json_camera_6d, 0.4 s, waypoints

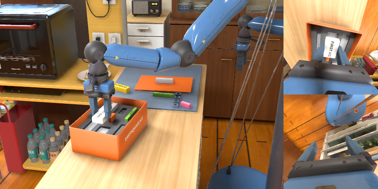R 518 -152 1796, 3 91 42, -42 39 -82, 94. L -141 66 1209, 3 91 42, -93 -13 34, 41. Base. Camera 707, -3 -91 -42
{"right": {"position": [0.518, -0.152, 1.796], "rotation": [0.905, 0.153, -0.397, -0.425, 0.392, -0.816], "gripper": 0.094}, "left": {"position": [-0.141, 0.066, 1.209], "rotation": [-0.364, 0.399, -0.842, -0.931, -0.128, 0.342], "gripper": 0.041}, "base": [0.000, 0.000, 0.000]}

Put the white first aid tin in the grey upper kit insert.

{"right": {"position": [0.518, -0.152, 1.794], "rotation": [0.905, 0.154, -0.397, -0.425, 0.393, -0.815], "gripper": 0.094}, "left": {"position": [-0.141, 0.068, 1.208], "rotation": [-0.363, 0.401, -0.841, -0.931, -0.128, 0.341], "gripper": 0.031}, "base": [0.000, 0.001, 0.000]}
